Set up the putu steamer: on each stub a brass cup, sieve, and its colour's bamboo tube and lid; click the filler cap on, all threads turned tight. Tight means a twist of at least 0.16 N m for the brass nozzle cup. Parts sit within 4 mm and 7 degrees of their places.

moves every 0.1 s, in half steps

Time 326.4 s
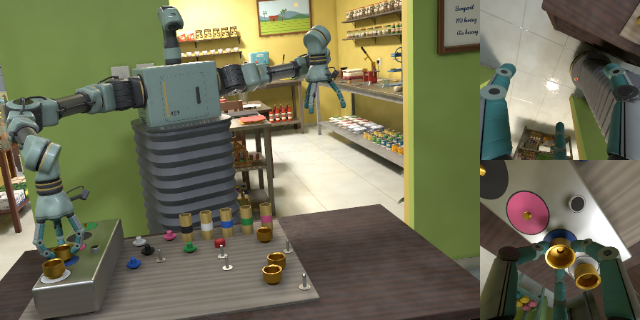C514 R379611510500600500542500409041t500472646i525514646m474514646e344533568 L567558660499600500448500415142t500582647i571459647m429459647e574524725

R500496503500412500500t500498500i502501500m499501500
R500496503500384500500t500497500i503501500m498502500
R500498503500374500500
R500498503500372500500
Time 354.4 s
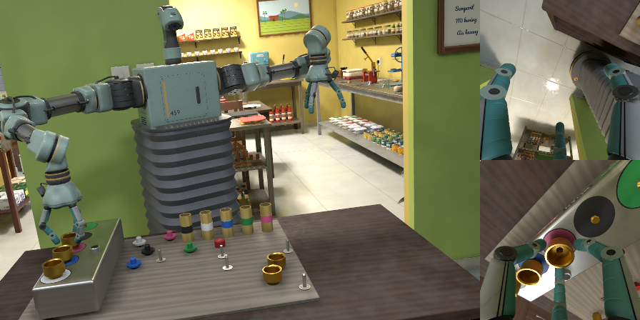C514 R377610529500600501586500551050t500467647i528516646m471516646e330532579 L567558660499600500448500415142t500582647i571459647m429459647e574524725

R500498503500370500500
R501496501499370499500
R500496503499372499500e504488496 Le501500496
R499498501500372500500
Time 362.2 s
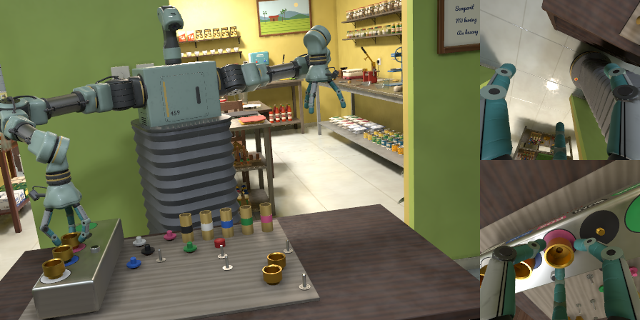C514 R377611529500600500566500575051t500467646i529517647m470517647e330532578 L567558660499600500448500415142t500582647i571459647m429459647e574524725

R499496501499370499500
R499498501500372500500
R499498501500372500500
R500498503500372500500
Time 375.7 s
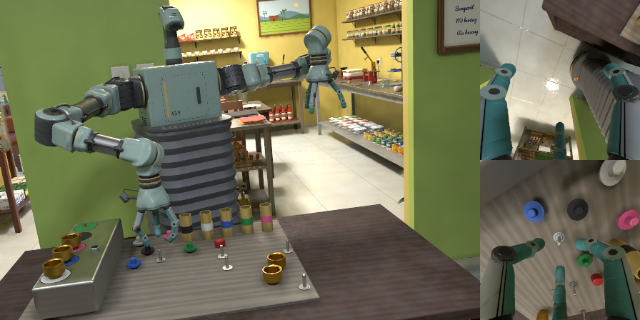C514 R431624544499600500574500568056t500464647i531518646m469518646e366541559 L568559660499600500448500415142t500582647i571459647m429459647e574524725

hold
R497500500
R499498501500500500500
R499498501
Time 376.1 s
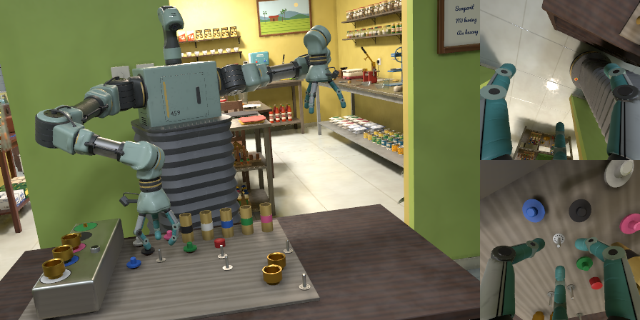C514 R431625544500600500572500570056t500464647i531518646m469518646e367542559 L567558660499600500448500415142t500582647i571459647m429459647e574524725

R497500500t500505500i497498500m503498500
R494508497t500512500i490494500m510494500
R493518496t500512500
R494526497t500512500i490494500m510494500
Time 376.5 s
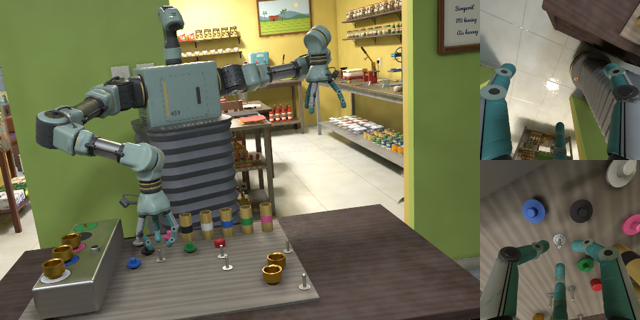C514 R431627544500600500572500570038t500474647i524514647m476514647e367543560 L568558660499600500448500415142t500582647i571459647m429459647e574524725

R496528499t500505500i491495500m509495500
R497524500t500505500i496497500m504497500
R499516501t500503500i496498500m504497500
R499508501t500506498i495497498m505497498
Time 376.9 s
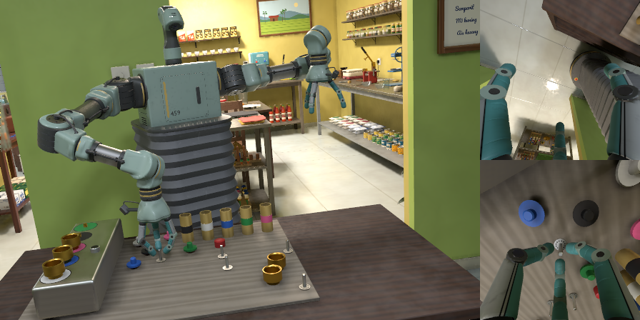C514 R431631544500600500572500570022t500481647i517510647m483510647e367545560 L568558660499600500448500415142t500582647i571459647m429459647e574524725

Rt500501500i498499500m502499500
hold
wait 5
R496498502
Re506492497
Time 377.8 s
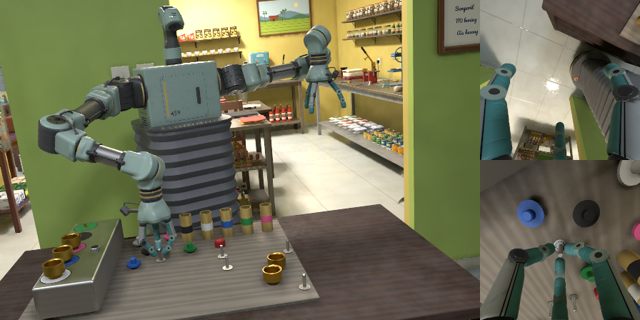C514 R431632544500600500572500570019t500482647i515509647m485509647e367546560 L568558660499600500448500415142t500582647i571459647m429459647e574524725

hold
hold
hold
hold
Rt500505500i496498500m504498500
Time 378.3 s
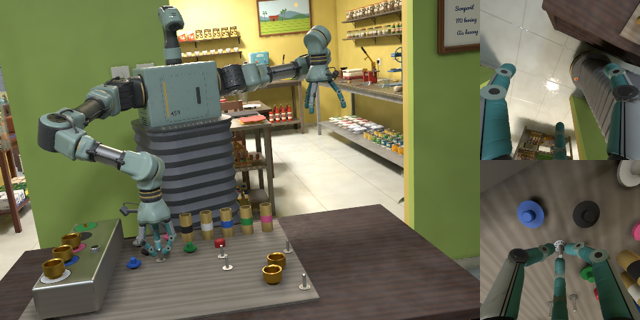C514 R430632544500600500572500570019t500482647i515509647m485509647e368545560 L568558660499600500448500415142t500582647i571459647m429459647e574524725

hold
Rt500505500i496497500m504498500
Rt500505500i495497500m505497500
Rt500505500
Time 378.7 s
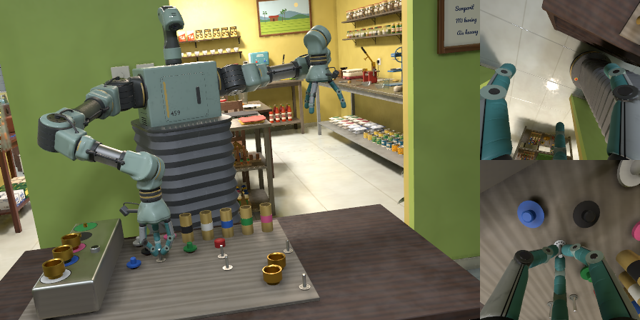C514 R430632544500600500572500570006t500489647i510506647m490506647e368545560 L568558660499600500448500415142t500582647i571459647m429459647e574524725

Rt500505500i495497500m505497500
Rt500502499i498499499m502499499
Rt500504497i494496496m506496496
Rt500508495i489494493m510494493
Rt500509495i488494492m512493492
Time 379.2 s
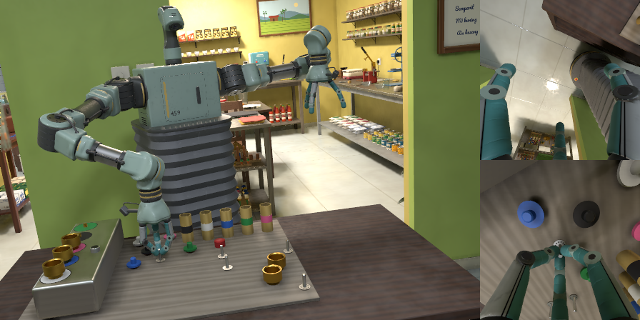C514 R430632544500600500572500570003t500491647i509505647m491505647e368545560 L568558660499600500448500415142t500582647i571459647m429459647e574524725

Ri489494493m511494493
hold
hold
R497478500500504500500i489495494
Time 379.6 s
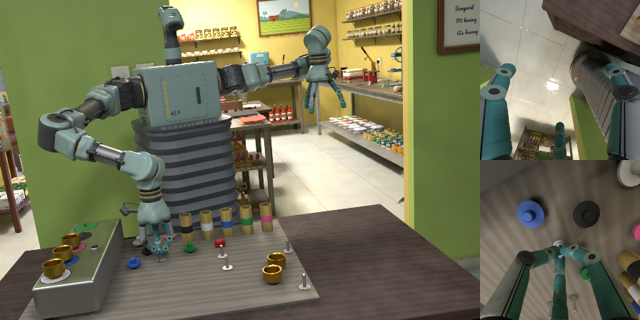C514 R430632544500600500572500570002t500491646i508504646m491505646e368545560 L568558660499600500448500415142t500582647i571459647m429459647e574524725

R494456495500508500500
R479428478500516500500
R460414460500520500500
R438410440500524500500
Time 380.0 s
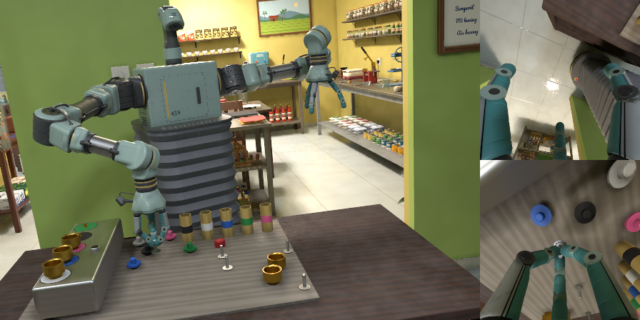C514 R428622540499600500577500564002t500491646i508504646m491505646e364539560 L568558660499600500448500415142t500582647i571459647m429459647e574524725

R425418425500526500500
R418428415501526499500
R415436412501526499500
R412442410500526500500
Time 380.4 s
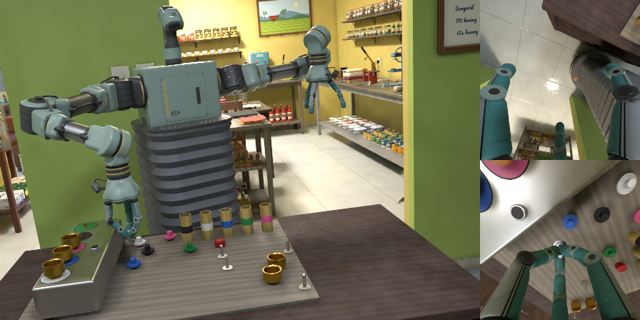C514 R416610528500600501585500552002t500491646i508504646m491505646e356532562 L567558660499600500448500415142t500582647i571459647m429459647e574524725

R410446408499526501500
R412448407499526501500
R410452406500526500500
R409456407500526500500
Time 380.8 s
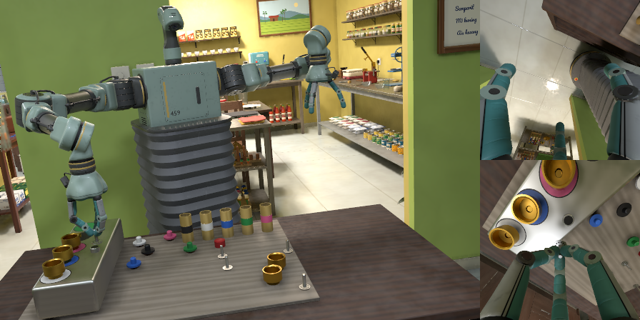C514 R398600509500600501593500536002t500491646i508504646m491505646e354528563 L567558660499600500448500415142t500582647i571459647m429459647e574524725

R410464408499526501500
R421478418499526501500
R434494430499526501500
R456512456499522501500
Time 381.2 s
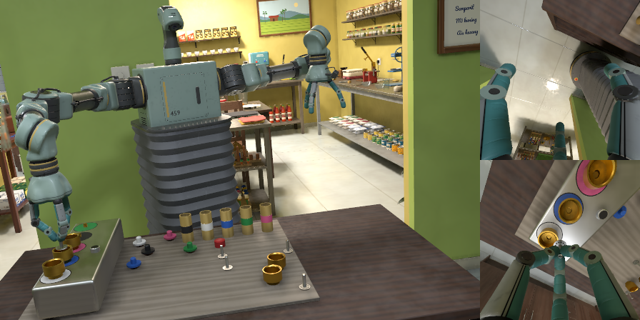C514 R384596494500600501598500521002t500491646i508504646m491505646e362528560 L567558660499600500448500415142t500582647i571459647m429459647e574524725

R477522478497514500500
R491518495497508500500
R496508502
hold
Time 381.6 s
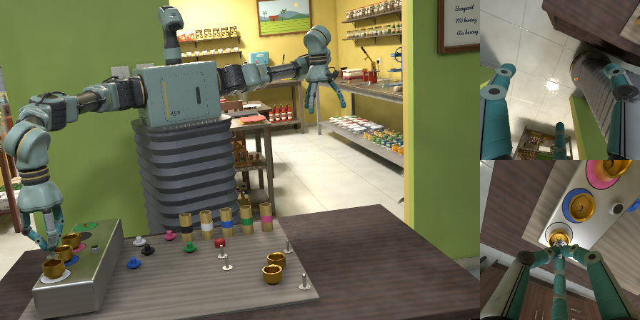C514 R381599491500600500599500514002t500491646i508504646m491505646e365530559 L567558660499600500448500415142t500582647i571459647m429459647e574525725

hold
hold
hold
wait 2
R500496506
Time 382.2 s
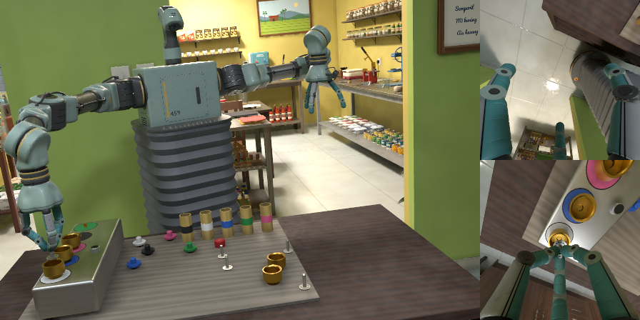C514 R381599491500600500599500514002t500491646i508504646m491505646e365531559 L567558660499600500448500415142t500582647i571459647m429459647e574524725

hold
hold
hold
R496508502
R494518500
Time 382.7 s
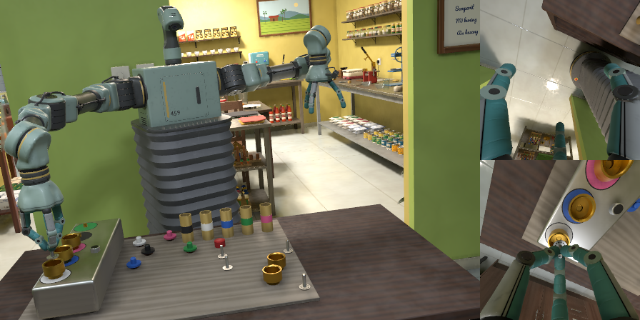C514 R381599491500600500599500514002t500491646i508504646m491505646e364531559 L567558660499600500448500415142t500582647i571459647m429459647e574524725

R496528499
R497530500
R499528501
R499522504
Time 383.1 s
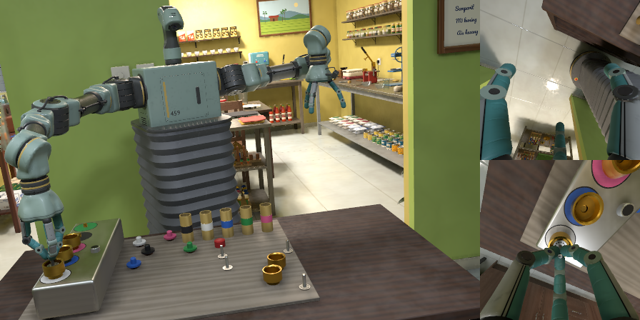C514 R381605490500600500599500514002t500491646i508504646m491505646e366534559 L567558660499600500448500415142t500582647i571459647m429459647e574524725

R499512504m512495494
R499506504
R499502504
hold
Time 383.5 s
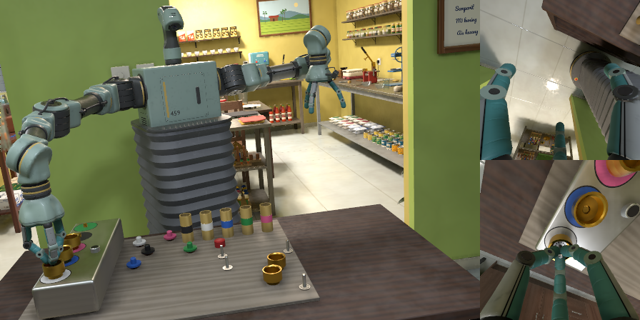C514 R381607490500600500599500514002t500491646i508504646m491505647e367535559 L567558660499600500448500415142t500582647i571459647m429459647e574524725

hold
hold
R500498503500502500500t500504498i494497497m506497497
R500498503500506500500t500501500i499500500m501500500
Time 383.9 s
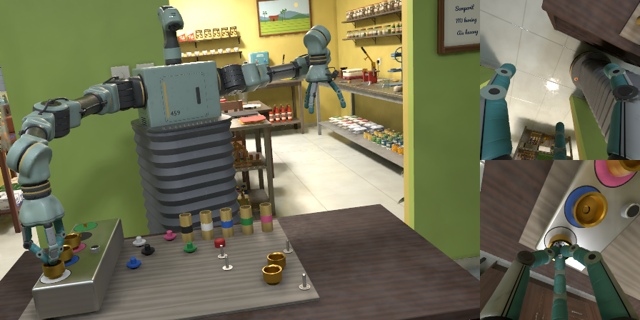C514 R381607490500600500599500514003t500491646i508504646m491505647e367535559 L567558660499600500448500415142t500582647i571459647m429459647e574524725

Rt500498500i501501500m499501500
R499494504t500497500i502501500m498501500
R499478504500498500500t500496499i503502499m497502499
R500460503500494500500t500492500i507504500m493504500
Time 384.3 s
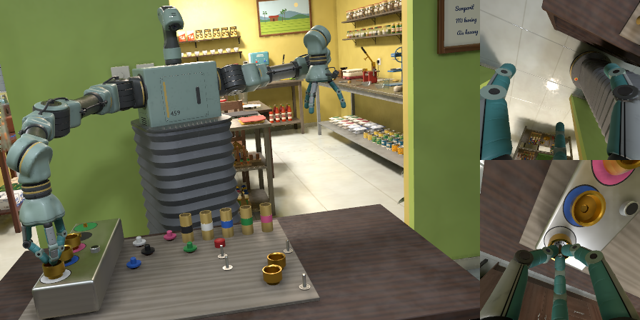C514 R381606490500600500599500512008t500488646i510506647m489506647e367535559 L567558660499600500448500415142t500582647i571459647m429459647e574524725

R510442507500492500500t500489500i510506500m490505500
R527438515500492500500
R560454526500490500500m495503500
R590476535500488500500t500498500
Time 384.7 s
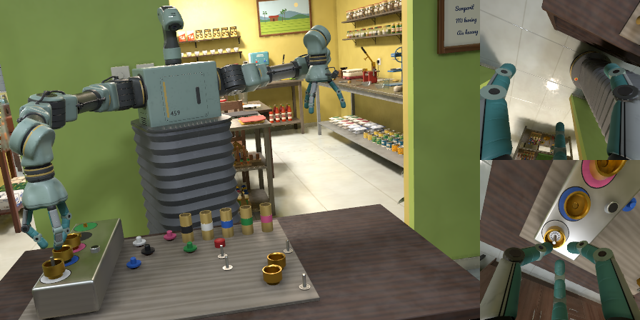C514 R386597492500600500599500517029t500478646i520511646m480511647e364529559 L567558660499600500448500415142t500582647i571459647m429459647e574524725

R613498543500486500500
R625512545500486500500
R628522545500486500500
R626526546500486500500
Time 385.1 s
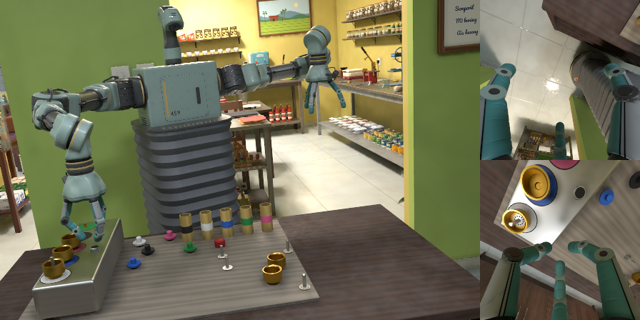C514 R407598499499600500597501525031t500477646i520511647m479512647e369529558 L567558660499600500448500415142t500582647i571459647m429459647e574524725

R623528547501486499500
R623528547501488499500
R625528545501488499500
R625528545500486500500
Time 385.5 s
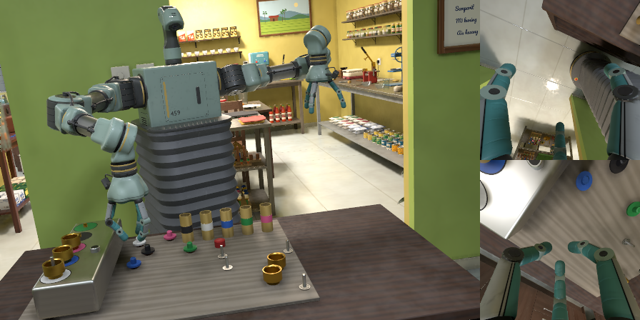C514 R426603506500600500595500532031t500477646i520511647m479512647e380532556 L567558660499600500448500415142t500582647i571459647m429459647e574524725

R625528545499486499500
R625530545499486499500
R623532547499486499500
R622532545501486499500
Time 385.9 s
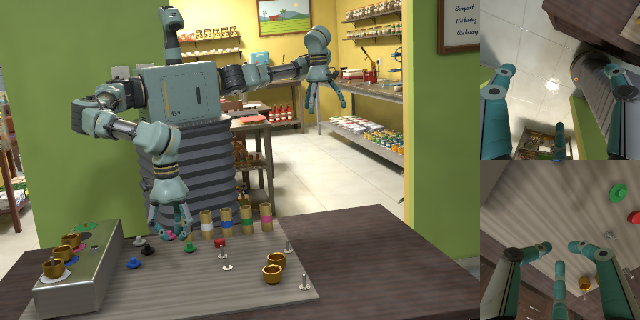C514 R452610514500600500591500541031t500477646i520511647m479512647e396536555 L568558660499600500448500415142t500582647i571459647m429459647e574524725

R619538545501486499500
R615542541500486500500
R598550536499486499500
R577550528499488499500
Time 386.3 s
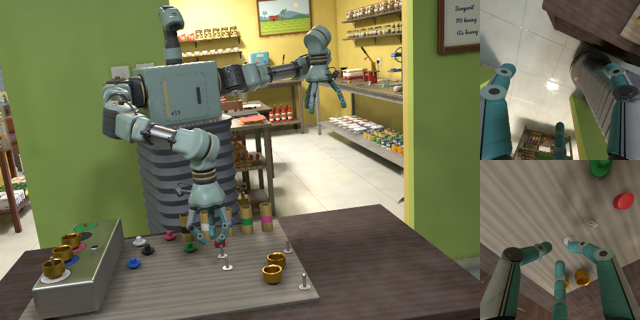C514 R473617522499600500587500549031t500477646i520511647m479512647e415542559 L568559660499600500448500415142t500582647i571459647m429459647e574524725

R545546520499490499500
R520536511
R502522504500496500500
hold
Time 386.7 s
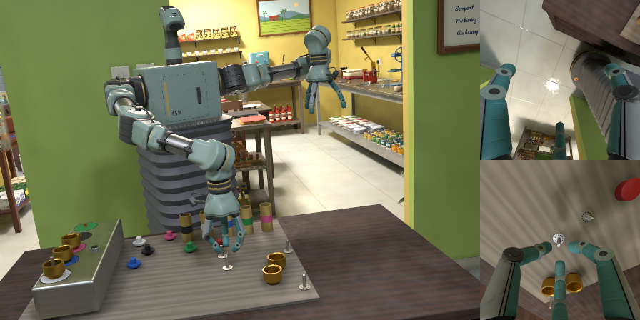C514 R479625524500600500585500553031t500477646i520511647m479512647e423547563 L568558660499600500448500415142t500582647i571459647m429459647e574524725

hold
R497498503
hold
R496500502t500504500i496498500m504498500
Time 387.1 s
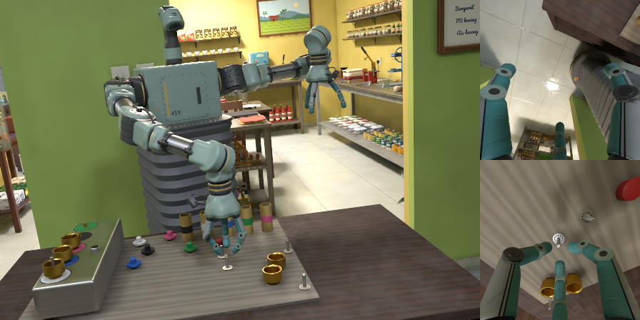C514 R479625524500600500585500553031t500477646i520511647m479512647e423547563 L568558660499600500448500415142t500582647i571459647m429459647e574524725

R493508499
R490516499t500504500i496498500m504497500
R492524500t500504500i495498500m504497500
R494526500t500504500i496498500m504497500
